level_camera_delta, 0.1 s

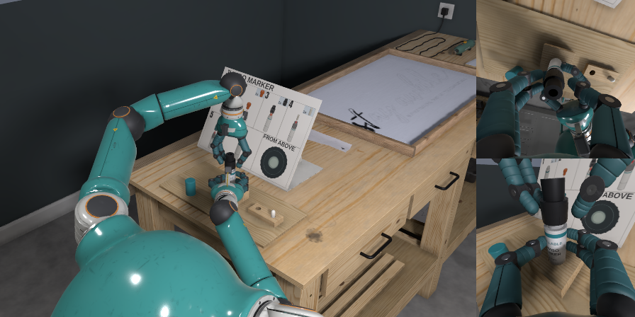R -28 826 1291, 5 17 98, 100 0 -5, 25, tips 0 -20 145, 12 22 146, -12 22 146. L -24 770 1296, -3 100 1, 86 3 -51, 37, tips 0 28 145, 12 -27 146, -12 -27 146. Camera 914, 0 51 86, 100 0 0

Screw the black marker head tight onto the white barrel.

R500500500500500500485t500527487i500477491m500478491 L500500501500443499501t500500500i500500500m500500500
